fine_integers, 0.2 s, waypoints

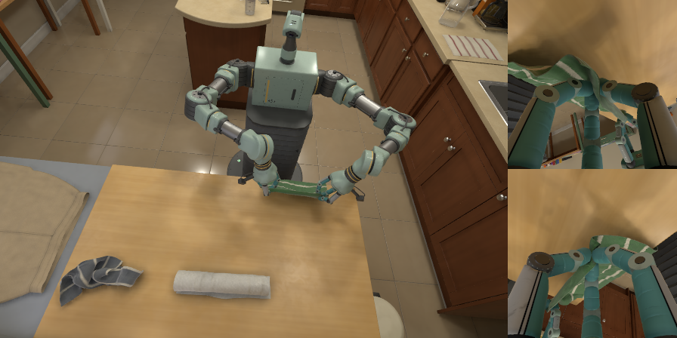R 563 -30 948, 8 24 -97, -100 2 -7, 2, tips 0 -9 143, 8 3 142, -9 4 143. L 564 176 946, 8 -47 -88, 100 4 7, 0, tips 0 10 144, 4 -3 142, -6 -4 143. Base. Camera 1111 -108 1848, -58 1 -82, -8 99 7
56335,-2999,94769,-20512,20675,1719,203,0,-891,14329,766,339,14236,-896,386,14288,56392,17558,94620,18988,19419,-3997,0,0,1023,14360,441,-326,14236,-560,-391,14339,0,0,0

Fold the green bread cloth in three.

58566,-3128,93840,-20420,20627,1557,1206,0,884,13215,-1390,-819,12602,1505,-883,12542,58600,17525,93672,18848,19374,-3888,1575,0,-785,13260,-1675,997,12468,1718,1039,12395,-5,4,-2
